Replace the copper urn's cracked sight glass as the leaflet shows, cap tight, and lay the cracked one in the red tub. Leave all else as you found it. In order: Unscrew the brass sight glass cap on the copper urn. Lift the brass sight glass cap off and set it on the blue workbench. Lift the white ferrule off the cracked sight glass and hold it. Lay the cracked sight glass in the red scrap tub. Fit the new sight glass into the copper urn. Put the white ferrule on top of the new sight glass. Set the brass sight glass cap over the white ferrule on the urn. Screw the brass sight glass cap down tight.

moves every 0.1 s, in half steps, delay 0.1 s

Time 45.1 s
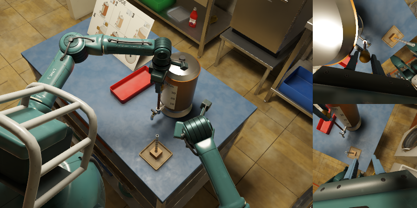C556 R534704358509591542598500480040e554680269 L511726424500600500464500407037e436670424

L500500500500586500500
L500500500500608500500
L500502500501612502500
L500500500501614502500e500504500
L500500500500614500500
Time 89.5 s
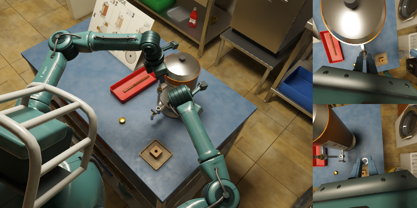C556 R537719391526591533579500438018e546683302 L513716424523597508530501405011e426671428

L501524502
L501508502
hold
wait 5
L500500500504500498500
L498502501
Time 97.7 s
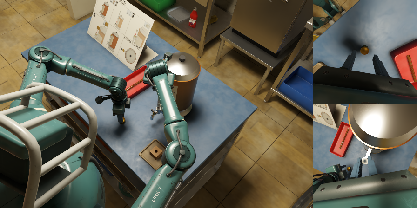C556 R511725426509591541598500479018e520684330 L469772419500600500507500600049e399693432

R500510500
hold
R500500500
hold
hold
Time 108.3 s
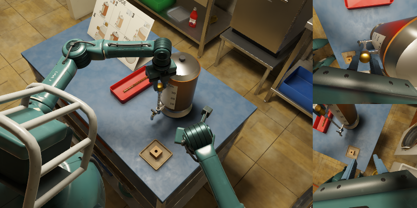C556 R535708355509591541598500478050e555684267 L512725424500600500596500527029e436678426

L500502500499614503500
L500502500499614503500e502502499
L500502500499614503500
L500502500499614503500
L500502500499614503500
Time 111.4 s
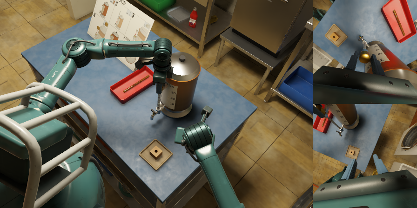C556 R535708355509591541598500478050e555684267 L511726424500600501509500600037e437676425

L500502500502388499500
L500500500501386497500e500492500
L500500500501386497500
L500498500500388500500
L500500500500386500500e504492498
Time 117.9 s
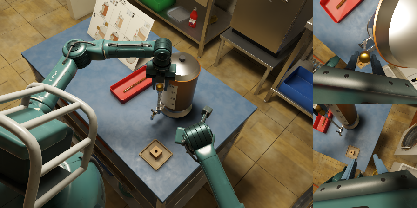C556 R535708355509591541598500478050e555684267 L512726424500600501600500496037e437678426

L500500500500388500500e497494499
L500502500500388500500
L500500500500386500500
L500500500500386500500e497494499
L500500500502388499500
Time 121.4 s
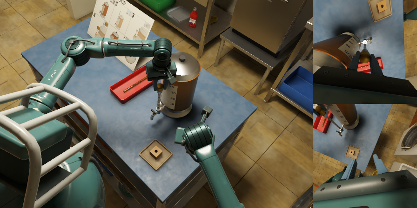C556 R535708355509591541598500478050e555684267 L512726423500600500400500493029e436674425

L500500500499614503500e502502499
L501500502499614503500
L501500502499614503500
L501500502501614502500e502502499
L501500502500612500500
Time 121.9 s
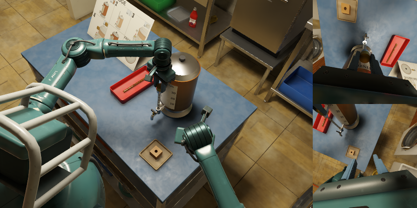C556 R535708355509591541598500478050e555684267 L511726423500600500442500581029e436676425

L501500502500612500500
L500500500501614502500
L500500500501614502500e502500499
L500500500500612500500
L500500500498612501500
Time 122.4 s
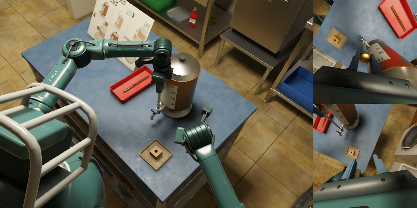C556 R535708355509591541598500478050e555684267 L511726424500600500538500593029e436677426

L500500500498614501500e500500500
L500500500498614501500
L500500500499614503500
L500500500499614503500
L500500500499614503500e504500498
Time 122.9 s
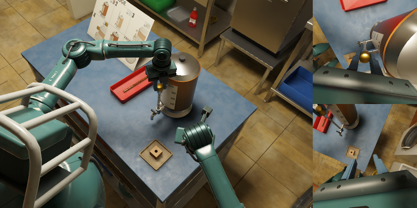C556 R535708355509591541598500478050e555684267 L512726424500600500599500516029e436678426

L500500500499612503500
L500502500499614503500
L500502500499614503500
L500502500501614502500e502500499
L500502500501612502500
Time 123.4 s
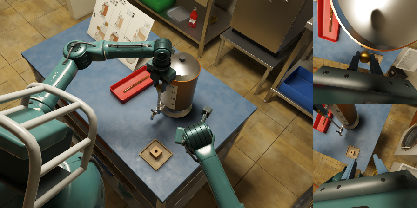C556 R535708355509591541598500478050e555684267 L512726424500600500566500425029e437680426

L500502500501590502500
L500500500501548502500
hold
hold
hold
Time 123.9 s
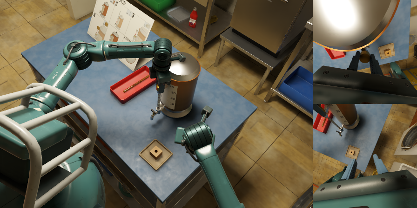C556 R535708355509591541598500478050e555684267 L512726424500600500520500402029e437680426

L500500500500500500510
L500500500500500500508
hold
hold
L500500500500474500500
L500500500500432500500e500496500
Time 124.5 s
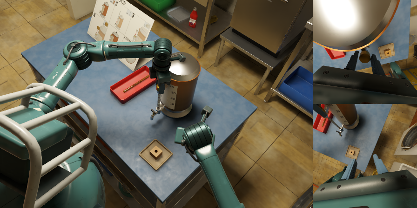C556 R535708355509591541598500478050e555684267 L512726424500600500520500402037e437680426

L500500500502400499500
L500500500502388499500e496492500
L498502501500386500500
L498500501500386500500
L500500500500386500500
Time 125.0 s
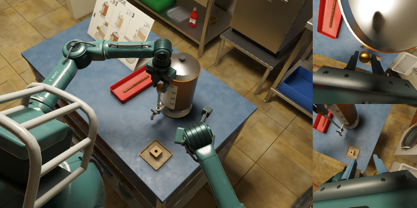C556 R535708355509591541598500478050e555684267 L512726424500600500585500448037e437679426

L500500500502386499500e502492499
L500500500502386499500
L500498500500386500500
L500500500500386500500
L500500500500386500500e504490498
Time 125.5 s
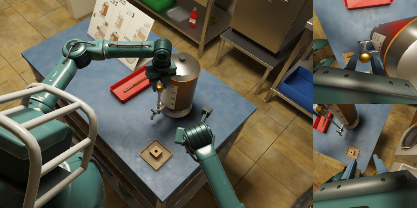C556 R535708355509591541598500478050e555684267 L511726424500600500589500545037e436678426

L500500500502388499500
L500498500502388499500
L500500500500386500500
L500502500500386500500e502498499
L500502500502386499500
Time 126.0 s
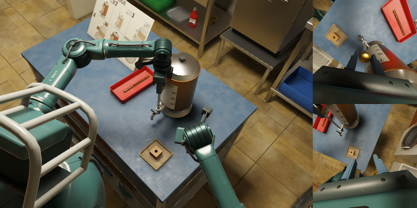C556 R535708355509591541598500478050e555684267 L511726424499600500509500600037e437677425

L500500500502388499500e497490499
L500498500501386497500
L500498500499386498500
L500500500499386498500
L500500500500386500500e499492498
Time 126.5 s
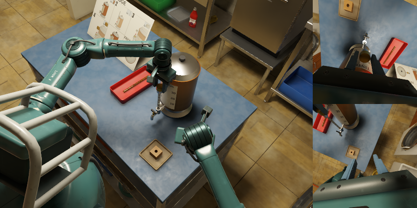C556 R535708355509591541598500478050e555684267 L512726424500600500420500560037e436676425

L500500500502386499500
L502500499502386499500
L500500500500388500500e497494499
L500500500500388500500
L500500500500386500500
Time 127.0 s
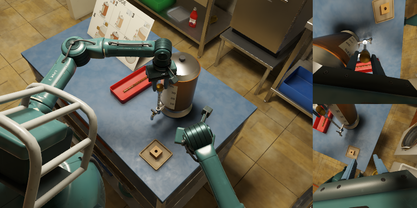C556 R535708355509591541598500478050e555684267 L512726424500600500407500464037e436675425

L500500500502386499500e499492498
L500500500502412499500
L500498500502454499500
hold
L500500500
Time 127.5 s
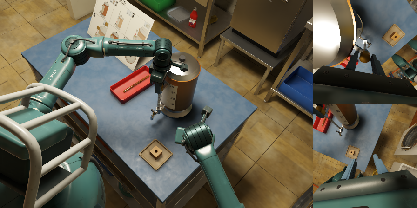C556 R535708355509591541598500478050e555684267 L512726424500600501462500408037e436673425

L500502500500500500481
hold
L500500500
hold
L500500500500526500500
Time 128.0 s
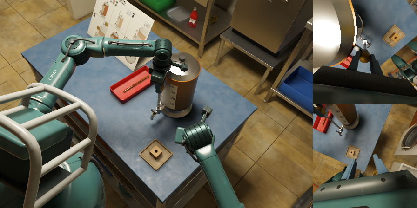C556 R535708355509591541598500478050e554684267 L512726424500600501463500407029e436673425

L500500500498568501500
L500500500498600501500e503504501
L500500500498614501500
L500500500498616501500
L500500500498614501500e500502500
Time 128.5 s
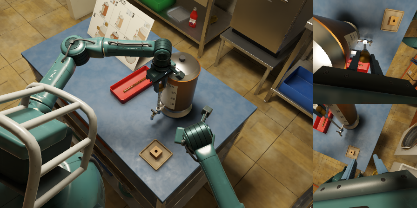C556 R535708355509591541598500478050e555684267 L512726424500600501416500446029e436674425

L500500500499612503500
L500500500499614503500
L500500500499614503500
L500500500499614503500e502502499
L500500500499616503500
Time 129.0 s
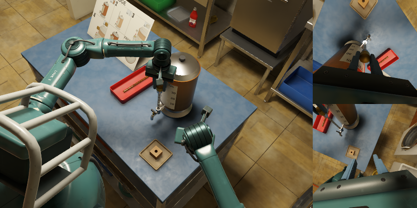C556 R535708355509591541598500478050e555684267 L512726423501600500410500543029e436676425

L500500500499616503500
L500500500501614502500
L500500500501614502500e502500499
L500500500501612502500
L500500500501614502500
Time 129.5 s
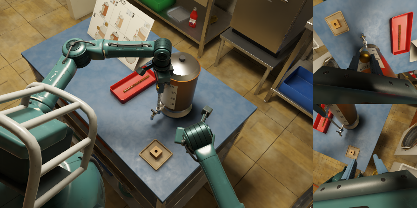C556 R535708356509591541598500478050e555684267 L512726424500600500490500600029e436677426

L500500500501614502500
L500500500500614500500e500498500
L500500500500614500500
L500500500498614501500
L500500500498602501500
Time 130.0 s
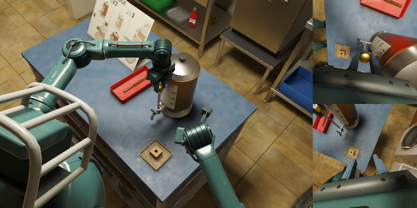C556 R535708355509591541598500478050e555684267 L512726424500600500579500561029e436678426

L500500500499578503500
L500500500501560502500
L500500500501554502500e502498499
L500500500499554503500
L500500500499554503500
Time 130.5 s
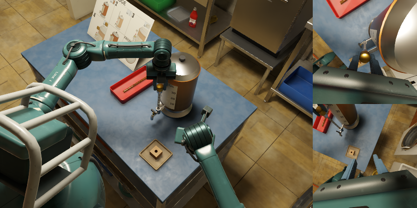C556 R535708355509591541598500478050e555684267 L512726424500600500600500496029e436679426

L500500500501554502500
L500500500500554500500e500496500
L500500500501554502500
L500500500501552502500
L500500500499554503500
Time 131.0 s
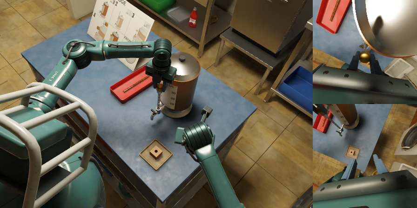C556 R535708355509591541598500478050e555684267 L512726424500600500586500450029e436679426

L500500500498556501500
L500500500500480500500
L500500500502458499500
hold
hold
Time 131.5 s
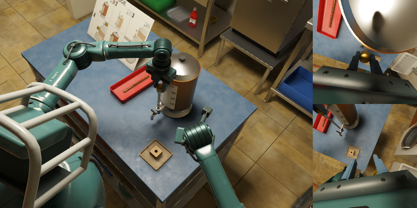C556 R535708355509591541598500478050e555684267 L512726424500600500581500441029e437680426

hold
L500500500500500500510
L500500500500500500508
hold
hold
L500490500
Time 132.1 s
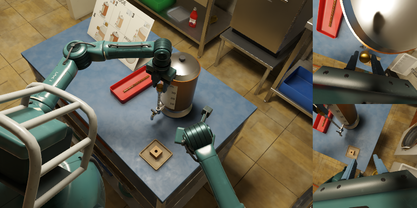C556 R535708355509591541598500478050e555684267 L512726424500600500581500441037e437680426

L500474500
L496456500502500499500e495474498
L487444500504500498500e485468501
L464448501508500494506
L436464502513500486500
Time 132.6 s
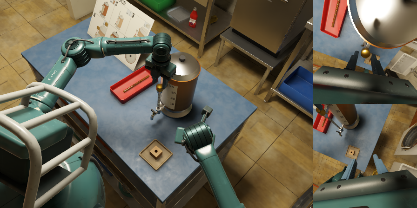C556 R535708355509591541598500478050e555684267 L511718424501600501581500441037e435676426

L414478504518500482511
L405484504518500479500
L407484504519500481505
L409484503519498481500
L412486503518498482505
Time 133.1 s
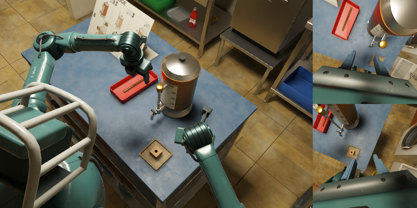C556 R535708355509591541598500478050e555684267 L490712424517597516581496441054e409675432

L418488502516500483500
L434490503513500486500
L454492502509500491500
L474496502504500495500
hold
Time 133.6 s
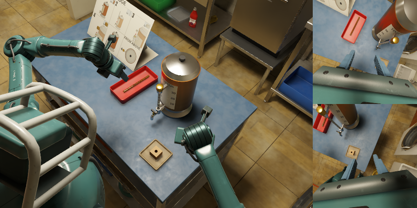C556 R535708355509591541598500478050e555684267 L471708425530591529580492441059e385679429

L497500499
hold
hold
hold
hold
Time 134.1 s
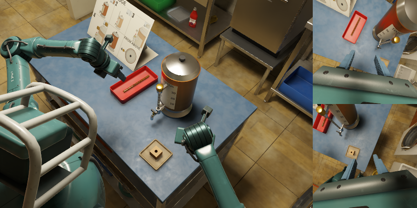C556 R535708355509591541598500478050e555684267 L470708425531590530580492441059e383679429

hold
hold
hold
hold
hold
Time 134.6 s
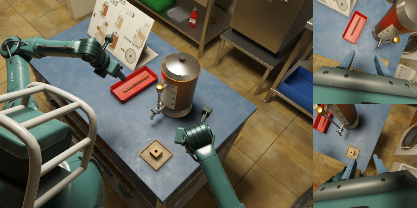C556 R535708355509591541598500478050e555684267 L470708425531590530580492441059e383679429

done
